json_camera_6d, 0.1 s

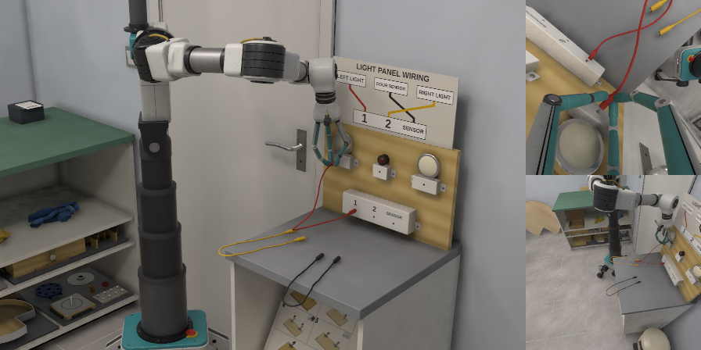R 207 -39 2187, 11 89 45, -83 -16 53, 6, tips 0 -15 199, 6 3 198, -5 3 198. Base. Camera 927, 0 -94 -35
{"arm": {"position": [0.207, -0.039, 2.187], "rotation": [-0.541, 0.434, -0.720, -0.833, -0.162, 0.528], "gripper": 0.006, "thumb": [0.000, -0.015, 0.199], "index": [0.006, 0.003, 0.198], "middle": [-0.005, 0.003, 0.198]}, "base": [0.000, 0.000, 0.000]}

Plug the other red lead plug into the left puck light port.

{"arm": {"position": [0.210, -0.044, 2.188], "rotation": [-0.537, 0.472, -0.699, -0.832, -0.162, 0.530], "gripper": 0.000, "thumb": [0.000, -0.001, 0.194], "index": [-0.001, -0.008, 0.194], "middle": [0.000, -0.007, 0.195]}, "base": [0.000, 0.000, 0.000]}
